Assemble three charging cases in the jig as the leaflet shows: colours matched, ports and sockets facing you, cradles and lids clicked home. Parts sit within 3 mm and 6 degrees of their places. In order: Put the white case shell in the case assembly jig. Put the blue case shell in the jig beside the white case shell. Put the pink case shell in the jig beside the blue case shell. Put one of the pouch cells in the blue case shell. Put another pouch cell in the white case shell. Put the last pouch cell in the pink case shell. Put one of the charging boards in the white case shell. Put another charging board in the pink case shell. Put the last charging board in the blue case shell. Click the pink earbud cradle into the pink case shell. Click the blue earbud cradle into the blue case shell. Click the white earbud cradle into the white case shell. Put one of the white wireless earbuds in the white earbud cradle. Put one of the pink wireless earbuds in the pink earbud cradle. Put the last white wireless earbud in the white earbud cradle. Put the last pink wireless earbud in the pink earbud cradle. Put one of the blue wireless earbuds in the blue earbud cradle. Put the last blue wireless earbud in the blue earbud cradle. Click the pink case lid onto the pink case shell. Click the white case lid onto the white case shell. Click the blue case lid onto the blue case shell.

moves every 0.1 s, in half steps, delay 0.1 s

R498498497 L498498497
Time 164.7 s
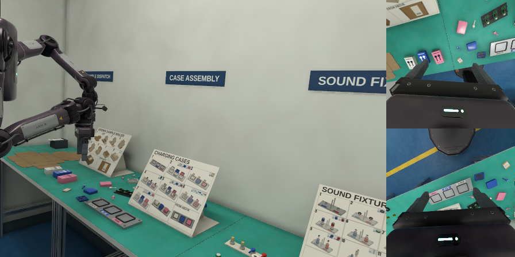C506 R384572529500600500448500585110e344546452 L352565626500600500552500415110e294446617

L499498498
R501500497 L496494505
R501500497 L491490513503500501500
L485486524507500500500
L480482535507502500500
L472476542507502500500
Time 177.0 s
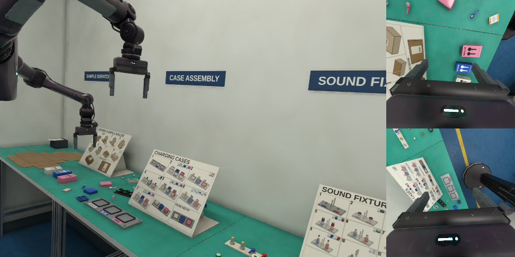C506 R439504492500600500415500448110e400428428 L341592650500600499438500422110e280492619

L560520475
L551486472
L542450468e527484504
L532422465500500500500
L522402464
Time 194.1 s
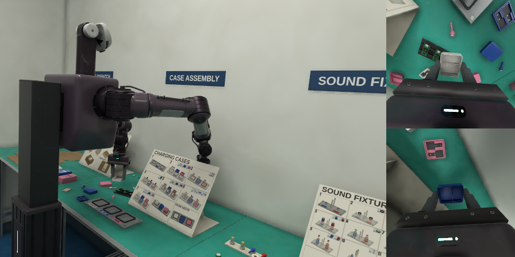C506 R516617580500600500595500532061e501511516 L404617596500600500400500496050e344516628

R500510497 L477494379500420500500
R500502497 L476494382498426501500
L480498392498438501500e587524487
L482506407500452500500e600508481
L486516432500466500500e582502481
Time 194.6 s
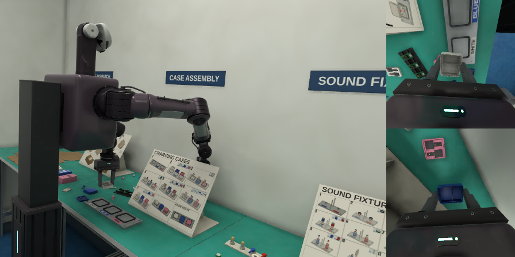C506 R516620580500600500595500532061e500512517 L398616565500600500424500435050e362524626

L490524458498478501500e546508486
L494520481498488501500
L496512495
L497506500
hold
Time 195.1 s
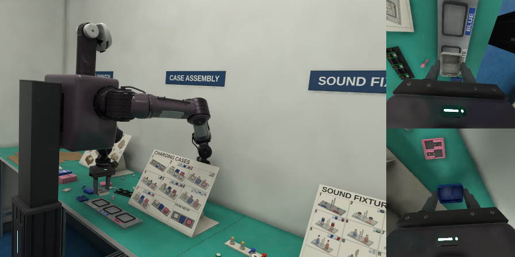C506 R516620580500600500595500532061e500512517 L397621557500600500435500424050e374526623

hold
L499512498
L497526500
L496534501502502499500
L496538501
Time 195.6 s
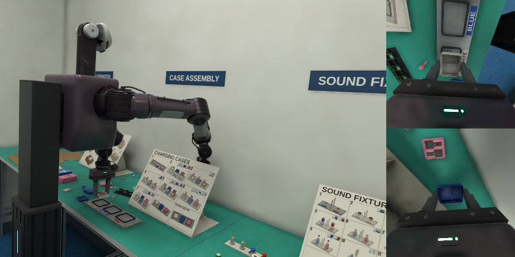C506 R516620580500600500595500532061e500512517 L396625558500600500435500424050e374528623

L499534498
L499528498
L499520498
L499512498500500500508
L497506500
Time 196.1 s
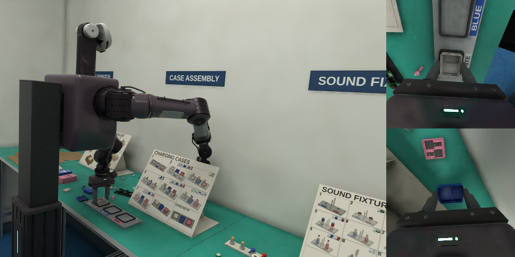C506 R516620580500600500595500532061e500512517 L396633558500600500434500425050e372533622

hold
hold
hold
hold
R494488500 L497492497
R490474501 L497478500500500500517
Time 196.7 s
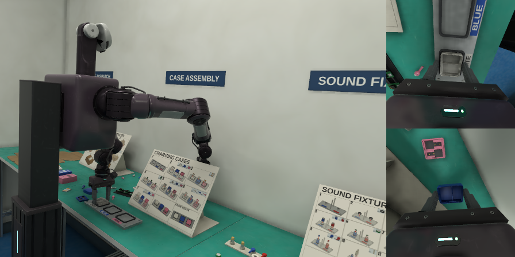C506 R516620580500600500595500532061e500512517 L396633558500600500434500425057e372534622

R484452500 L502454506e502466509
R479432500 L513440518
R470410502 L533442543
R462394502 L551454567
R457386503 L565472586
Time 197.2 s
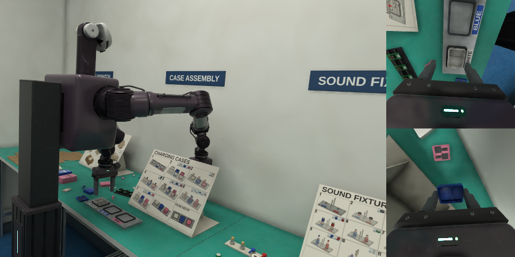C506 R512604581500600501595500532061e502503513 L400621563500600500434500425074e370524624

R453384501e489438494 L573484598e477462510
R448384498e480424496 L577490600e493470504
R444388494e472414495 L580494597500498500500e506480500
R433394487e467414489 L580496594502484499500e520490496
R422406478e468426485 L583496592502470499500e530496492
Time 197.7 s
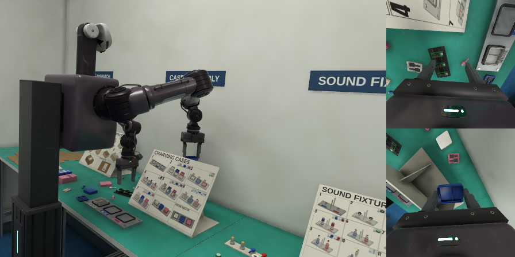C506 R498573581500600501595499532061e499483508 L421617590500600499434499424074e366515627

R408432469e471438483 L585496590502460499500e543504489
R401462460e481460485 L589500587502454499500e555510481
R395496454e495488491 L591504585500460500500e568512475
R395526451 L591506582500474500500
R401550451 L582512569502486499500
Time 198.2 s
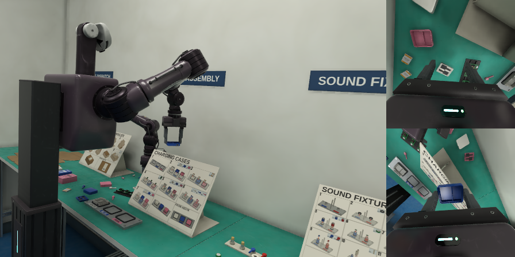C506 R473558572501600500595499532061e493469502 L445617615500600499465499406074e379516623

R404566451 L567518555
R407574454 L546522540
R411578456500504500500 L525524523
R416584456500520500500e489542563 L509518511
R418586458500538500500e484550570 L500512503
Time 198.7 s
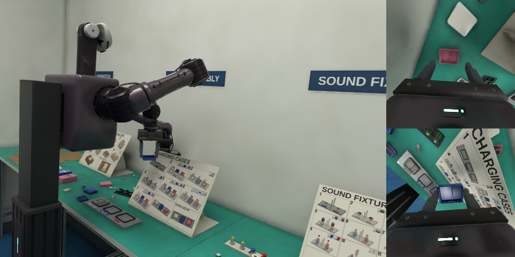C506 R447576559501600500595499531061e494476511 L462622629500600499471499404074e396521612

R421588458500558500500 L497506500
R425590460501574502500e484592570
R427592460501582502500
R433592460500582500500
R444582467500568500500
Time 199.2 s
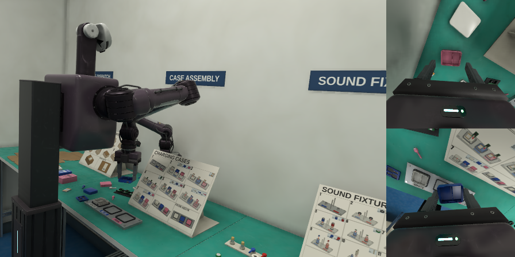C506 R426602548500600500596500474061e488497532 L462624630500600500471500404074e397523611

R456570475500550500500
R469554482500532500500
R481538487503520500500
R492522494
R497512497500502500500
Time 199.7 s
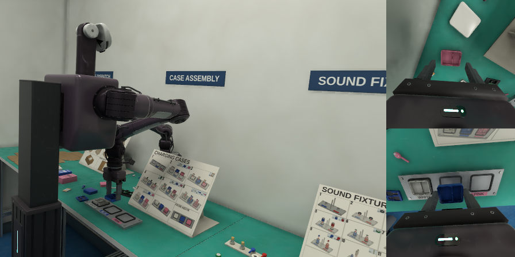C506 R415620542500600500576500435061e479516540 L462624630500600500471500404074e397523611

R499504498
hold
hold
R502510499 L497510497
R504522499 L497524497
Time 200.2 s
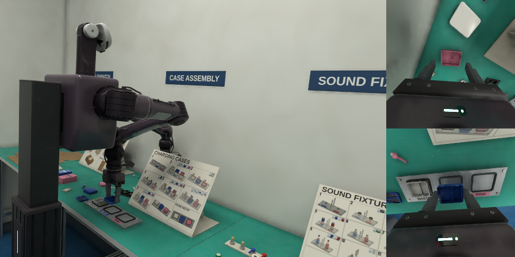C506 R415622541500600500576500435061e479518540 L462624630500600500471500404074e397523611

R504532499 L496532495
R502534499 L497534497501498502500
R499530498 L499532496
R499526498 L497526497
R500518497 L496516498
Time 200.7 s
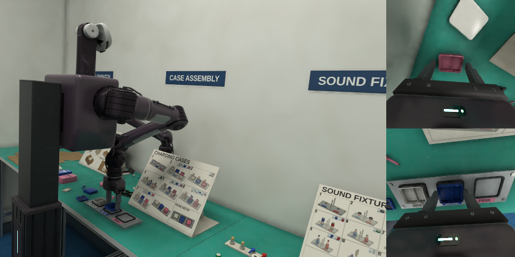C506 R415631542500600500576500435061e478523540 L462633630500600500472500404074e400529607

R499510498 L496510498
R499506498500500500497
hold
L497498497
R499504498498500501508 L497498497500500500485
hold
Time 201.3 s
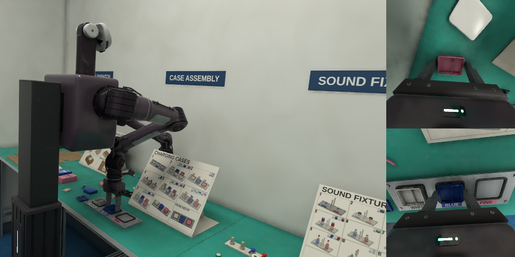C506 R416632542500600500576500435061e478524540 L462636630500600500472500404074e401531605

R499504498500500500500
hold
hold
hold
hold
L497498497500500500497
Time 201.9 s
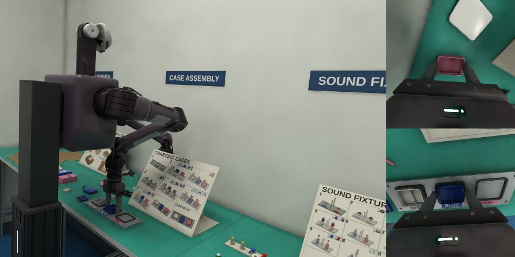C506 R416633542500600500576500435069e478525539 L462636630499600500472500404062e401531605

hold
hold
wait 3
L495496497
hold
hold
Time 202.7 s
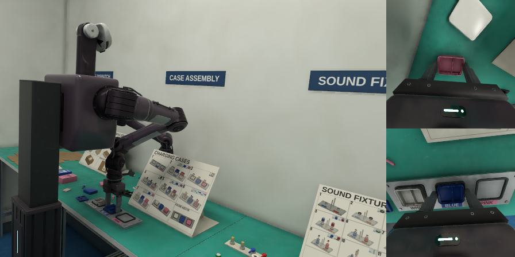C506 R416633542500600500576500435069e478525539 L462636630499600500471500404062e401531605

hold
R499490498e501488502 L497486497
R500478497500500500460e504478502 L496472495500502497500
R503458497500500500460 L495450497500510497500
R512440495500500500460 L490432495500522500500
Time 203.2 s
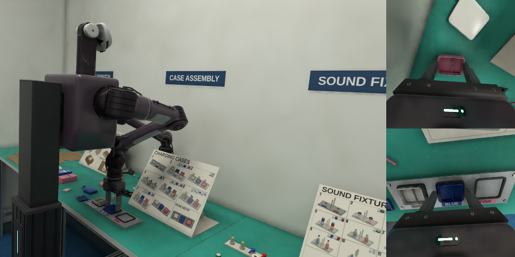C506 R416631541500600500576500435069e478522540 L462633630500600500471500404062e399528608

R537434491500500500460 L477426486500540500500e472440538
R566438484500500500472 L460432476500558500500
R591450479 L441452466500572500500
R605462474 L426474458498582501500
R611468475 L421488455500588503500
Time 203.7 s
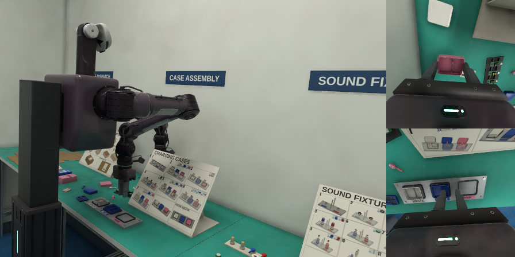C506 R430614539500600500576500435023e492508528 L454616625501600500432501427062e387513619

R611468475 L423494458500590500500e451464519
R608468474e552480359 L427498460500592500500e460464512
R602470477e539508357 L430500460500592500500e467470508
R589476480e520508384 L436502458498590501500e471480507
R568484483 L439504458498590501500e464498510
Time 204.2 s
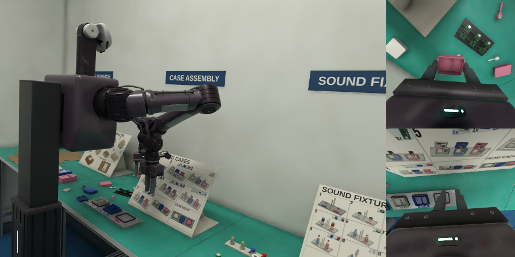C506 R460605533499600500576500435023e509500490 L433614614501600500400501505062e372502625

R545488490 L442502458500590500500e460514512
R526492496 L443502457500590500500e461526510
R510494499 L449502454500590500500e471516507
R502498499 L454504450498592501500e480514504
L460502445498592501500e487510503
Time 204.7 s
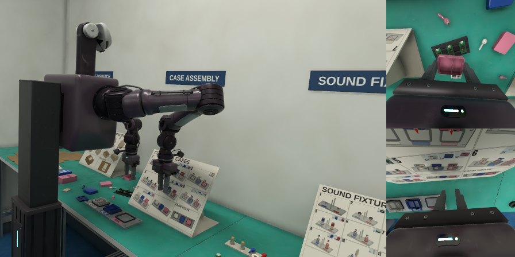C506 R472603530500600500576500435023e509499477 L418615602500600500440500580062e362505627

L465500443500590500500
L473502439500590500500
L480502435500590500500
L489500433500590500500
L497498430498592501500
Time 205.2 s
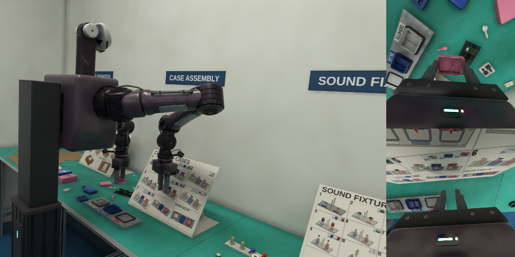C506 R472603530500600500576500435023e509499477 L409616585500600500524500597062e365505627

L505498429498590501500e571494478
L512498428499590498500e576492471
L516498427499590498500e583494461
L522500425500590500500
L528500422500590500500
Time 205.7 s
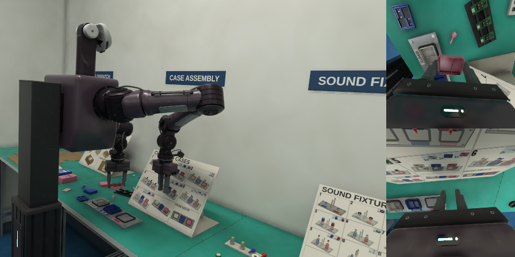C506 R472603530500600500576500435023e509499477 L412616566500600500590500543062e385504620

L532500421499590498500
L538502419499588498500
L541506416500584500500
L539512426500570500500
L534516438499554498500e537530451
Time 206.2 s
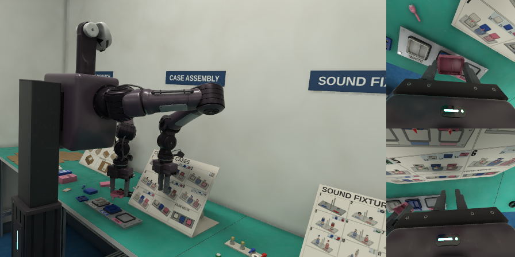C506 R472603530500600500576500435023e509499477 L422617543500600501592500460062e408504601

L522518462499534498500e518542479
L510518484500516500500e505538493
L502510496500506500500
L499502498
hold
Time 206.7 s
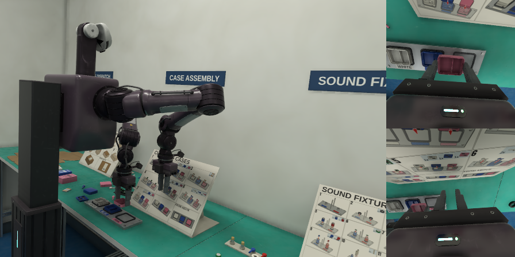C506 R472603530500600500576500435023e509499477 L428622534500600500576500435062e414512594

hold
hold
hold
R497498503 L497500503
R495498504 L497500505
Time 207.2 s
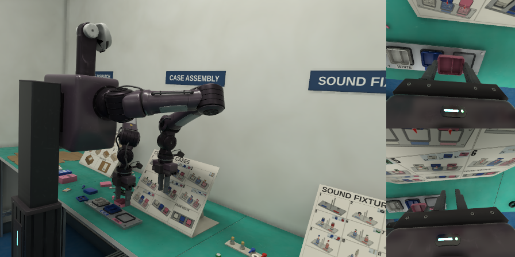C506 R472603530500600500576500435023e509499477 L428622534500600500576500435062e414512594

hold
hold
hold
B499497500
B497488500
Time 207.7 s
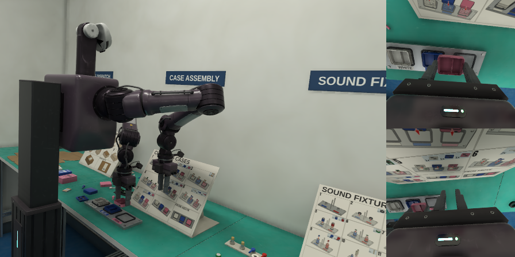C506 R472603530500600500576500435023e509499478 L428622534500600500576500435062e414512594

B495477500
B494473500
B495479500
L500500497
hold
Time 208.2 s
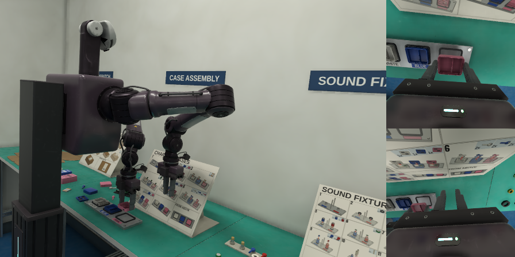C506 R479603520499600500576501435023e516499469 L435622524499600501576501435062e420512585

hold
hold
hold
hold
hold
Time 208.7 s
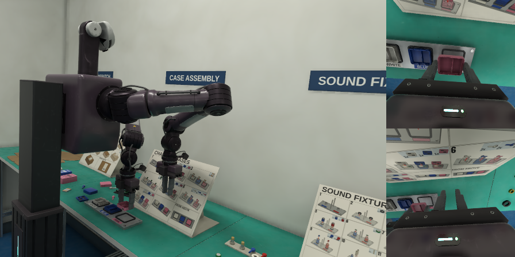C506 R477603522500600500576500435023e515499469 L434622526500600500576500435062e420512586

hold
hold
hold
L497510497
L499522493
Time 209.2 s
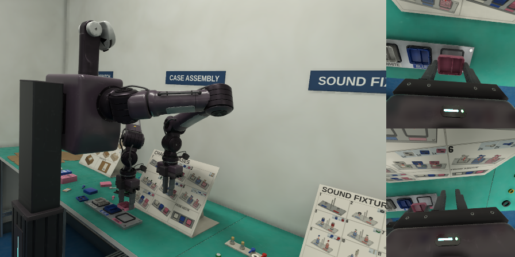C506 R478603522500600500576500435023e516499469 L434622526500600500576500435062e420512585

L502530493499500498500
L499534496e496536501
L499530498e493540504
L496526501e494530502
L496518501e496520501
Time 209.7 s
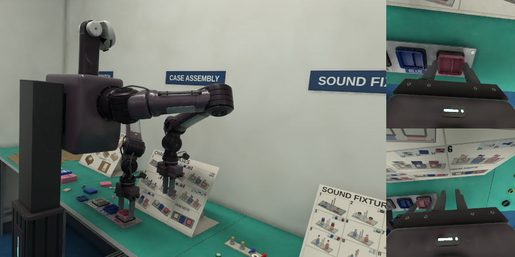C506 R478603522500600500576500435023e516499469 L435630525500600500576500435062e420519584

L499510498500500500508e499512498
Le499508498
L499500498
hold
hold
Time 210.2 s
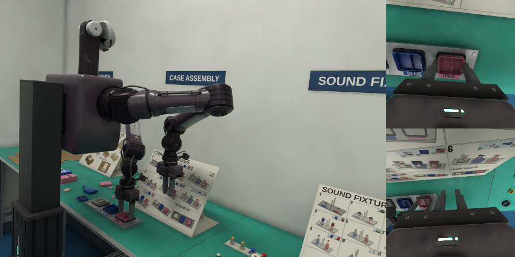C506 R478603522500600500576500435023e516499469 L434633525500600500576500435066e419523585

hold
hold
hold
L496488501
L497474503500498500483
L494456511500492500500
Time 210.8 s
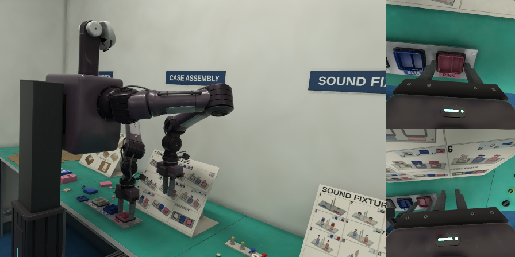C506 R478603522500600500576500435023e516499469 L434631525500600500576500435070e419522585

L484440524502480499500
L473434551502452499500
L464438574503428500500
L460450585503416500500
L459462587503410500500
